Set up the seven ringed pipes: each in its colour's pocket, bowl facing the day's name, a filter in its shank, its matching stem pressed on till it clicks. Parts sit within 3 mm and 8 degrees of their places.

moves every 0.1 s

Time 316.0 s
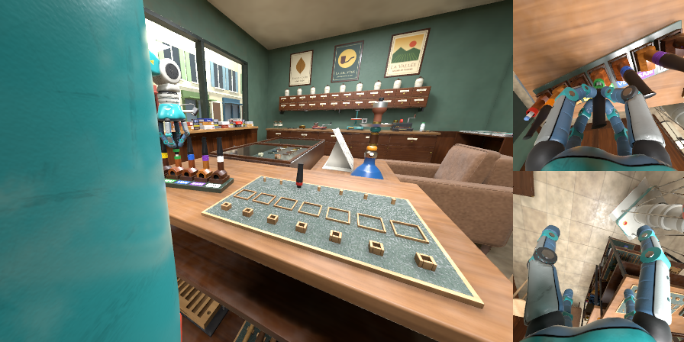C515 R602482199500600501447500585126t500427623i572500623m500572623r428500623e602450130 L437518396500600500600500509014t500514622i513500623m500487623r486500622e407449331 E558516

L500508500
L500508500
L500508500
L500509499
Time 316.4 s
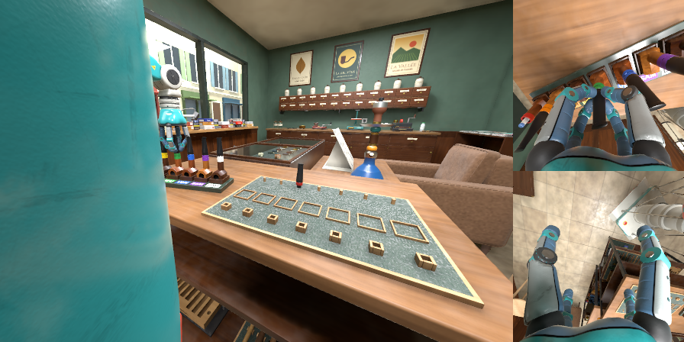C515 R602482199500600501447500585126t500427623i572500623m500572623r428500623e602450130 L437521396500600500600500509014t500514622i513500623m500487623r486500622e407450332 E558516

L499509499
L499511500i489499495m500516491r511499495
Lt500491496i486500493m500515492r513500494
hold
L499506499
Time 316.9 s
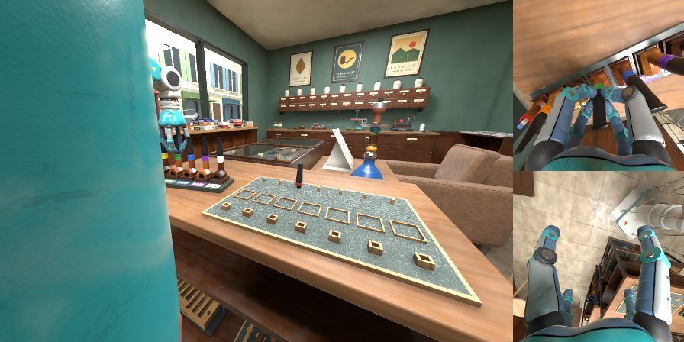C515 R602482199500600501447499585126t500427623i572500623m500572623r428500623e602450130 L437522397500600501600499509014t500514622i513500622m500487622r486500622e408450333 E558516

L499501499
L499497499
L499493500
L499493500
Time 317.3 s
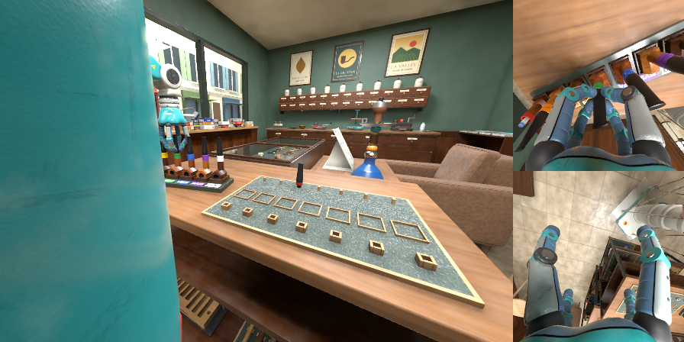C515 R602482199500600501447500585126t500427623i572500623m500572623r428500623e602450130 L437520396500600500600500509014t500514623i513500623m500487623r486500622e407449332 E558516

L499495499
hold
hold
L500502500
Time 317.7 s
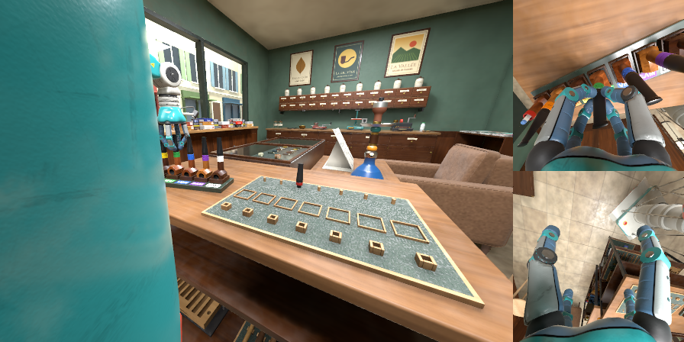C515 R602482199500600501447500585126t500427623i572500623m500572623r428500623e602450130 L437520396500600500600500509014t500514623i513500623m500487623r486500622e407449331 E558516

L500506500t500493496i490500494m500511494r510500495
Lt500498499i496500499m500504499r504500499
Lt500501500i501500500m500499500r499500500
Lt500502500i502500500m500498500r498500500
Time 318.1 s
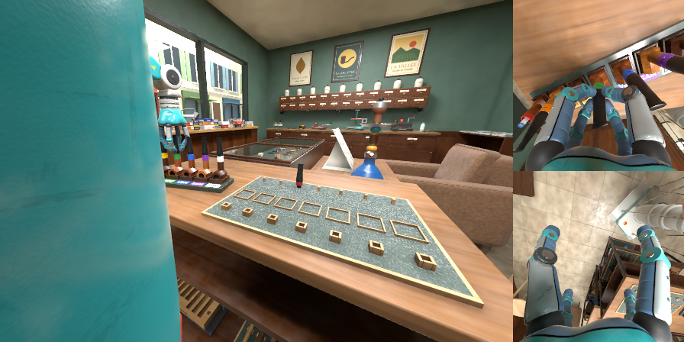C515 R602482199500600501447500585126t500427623i572500623m500572623r428500623e602450130 L437521396500600500600500509017t500515623i514500623m500485623r484500623e408449332 E558516

Lt500503500i503500500m500497500r497500500
Lt500503500i503500500m500497500r497500500
hold
Li503500500m500497500r499500500
L500498500t500501500i503500500r499500500
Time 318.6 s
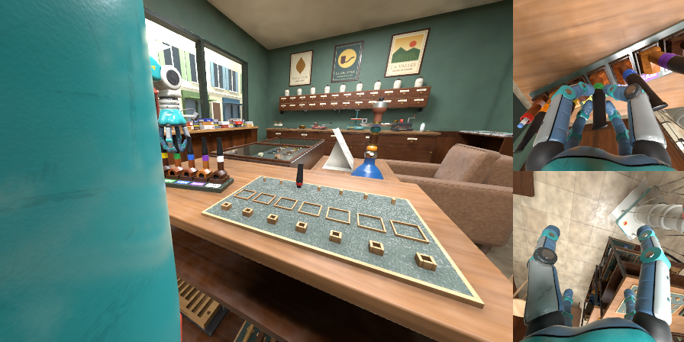C515 R602482199500600501447500585126t500427623i572500623m500572623r428500623e602450130 L437521396500600500600500509024t500519623i518500623m500482623r481500623e408449332 E558516

L500489500
L500478500e496502496
L499468499
L501462499t500502500i502500500m500498500r498500500
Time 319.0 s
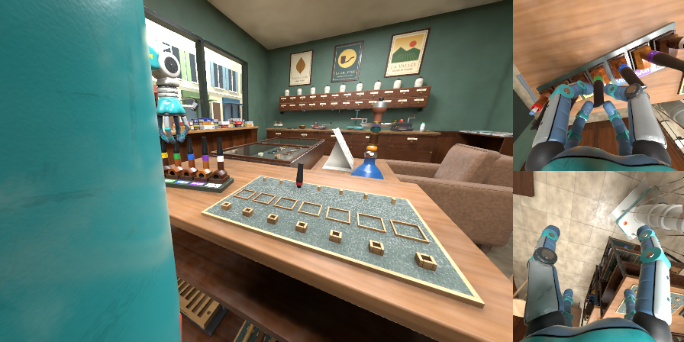C515 R602482199500600501447500585126t500427623i572500623m500572623r428500623e602450130 L437511396500600500600500509026t500519623i519500623m500480623r481500623e406449331 E558516

L513466496500501501500
L527476493500502501500
L540487491500502500500
L547494490500502500500
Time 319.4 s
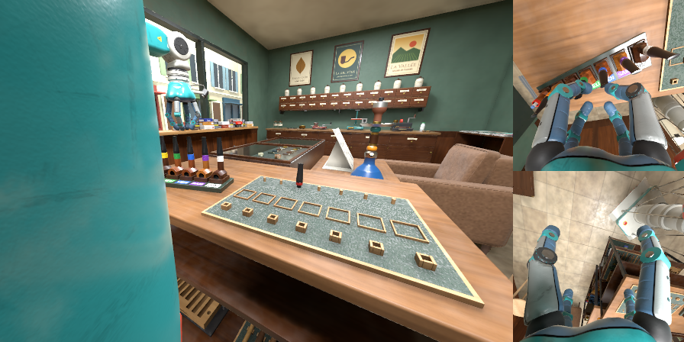C515 R602482199500600501447500585126t500427623i572500623m500572623r428500623e602450130 L450503393500600501600500507029t500521623i521500623m500479623r479500623e408448332 E558516

L550499489500503500500
L551501488
L550502488499502500500
L550502489499502500500
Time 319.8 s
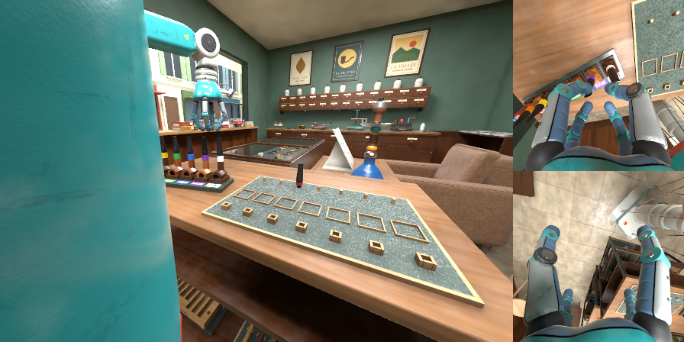C515 R602482199500600501447500585126t500427623i572500623m500572623r428500623e602450130 L472504388499600500600501503029t500521623i521500623m500479623r479500623e416449340 E558516

L549502489500502499500
L549503488500503499500
L549502488
L550502489500502500500
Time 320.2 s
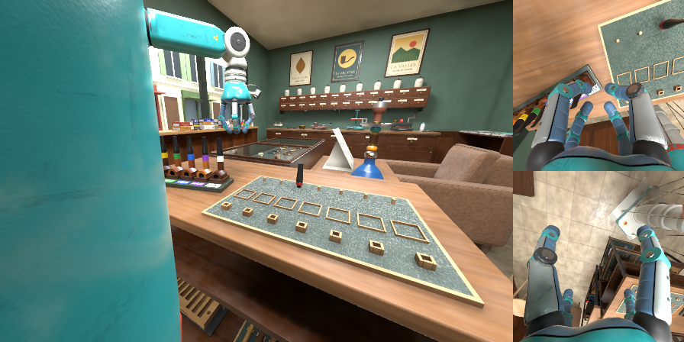C515 R602482199500600501447500585126t500427623i572500623m500572623r428500623e602450130 L494505383500600500600500500029t500521623i521500623m500479623r479500623e428450348 E558516

L550502489500502500500
L549502489500503500500e538502515
L549502488
L549502489500502499500
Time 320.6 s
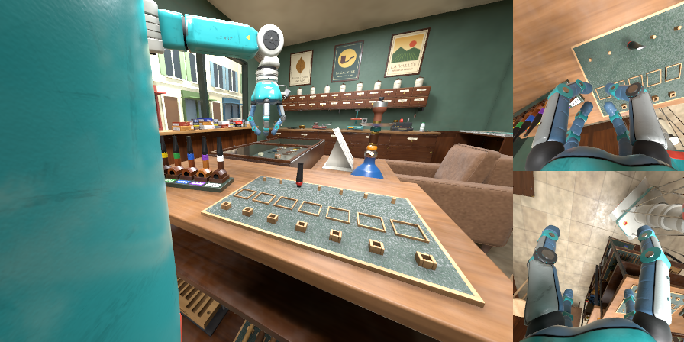C515 R602482199500600501447500585126t500427623i572500623m500572623r428500623e602450130 L515506379499600500600501496029t500521623i521500623m500479623r479500623e444451355 E558516

L549507489500503499500
L547513489
L540523490500502500500
L532530492500502500500
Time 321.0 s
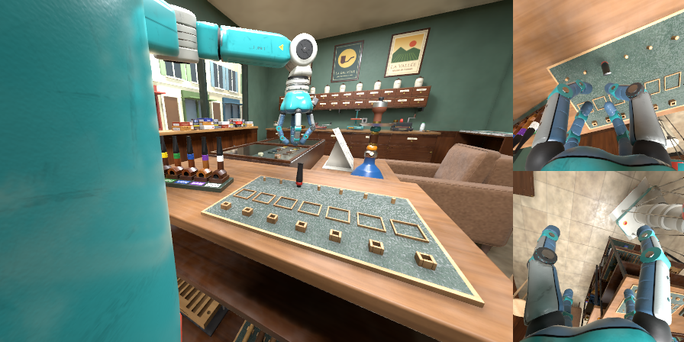C515 R602482199500600501447500585126t500427623i572500623m500572623r428500623e602450130 L534514375499600500600501493029t500521623i521500623m500479623r479500623e462455359 E558516

L519529496500502500500
L508523498
L501512499
hold
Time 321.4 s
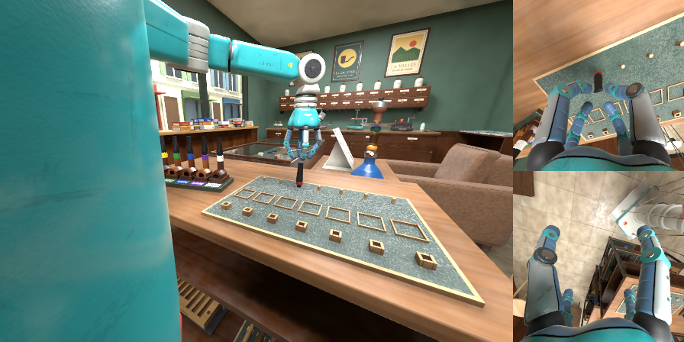C515 R602482199500600501447500585126t500427623i572500623m500572623r428500623e602450130 L538523374500600500600500491029t500521623i521500623m500479623r479500623e468459359 E558516

L499499500
hold
L499500500
L499505500
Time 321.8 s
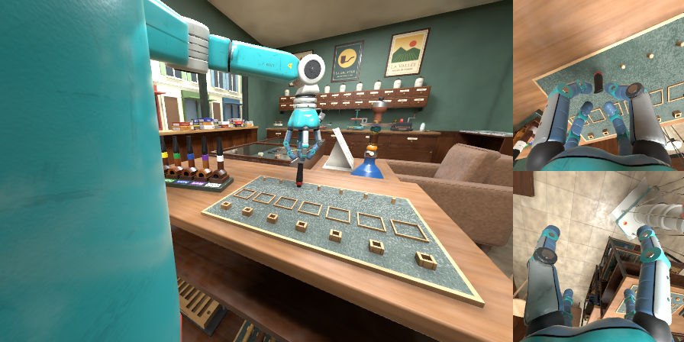C515 R602482199500600501447500585126t500427623i572500623m500572623r428500623e602450130 L538523374500600500600500491029t500521623i521500623m500479623r479500623e468459360 E558516

L499511499
L499518499
L500523500
L500523500
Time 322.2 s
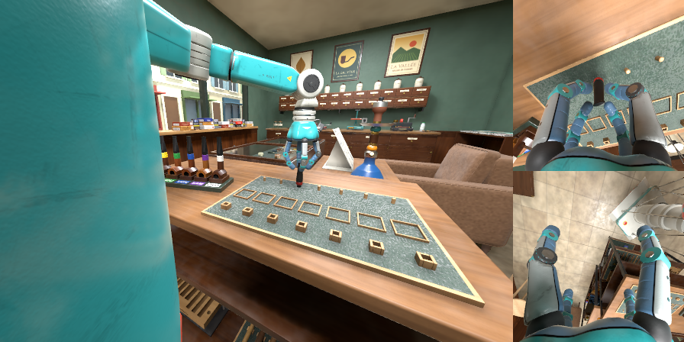C515 R602482199500600501447500585126t500427623i572500623m500572623r428500623e602450130 L538532374500600500600500491029t500521623i521500623m500479623r479500623e468463360 E558516

L500520500
L499515500
L499510499
L499504499
